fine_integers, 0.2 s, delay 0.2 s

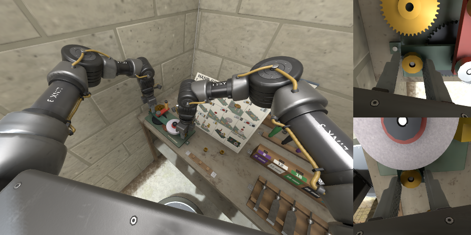R 482 46 69, 0 0 -100, 92 -38 0, 33. L 629 293 69, 0 1 -100, -71 -70 -1, 33. Base. Camera 126 16 621, 64 14 -76, 21 -98 0
48235,4649,6924,-26097,-17437,29,3332,62925,29253,6923,-28933,12087,-7,3298,0,0,0

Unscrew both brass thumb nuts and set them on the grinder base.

48055,4901,6931,-31033,-5092,38,3332,62808,29221,6861,-21444,22879,-44,3298,2,0,3
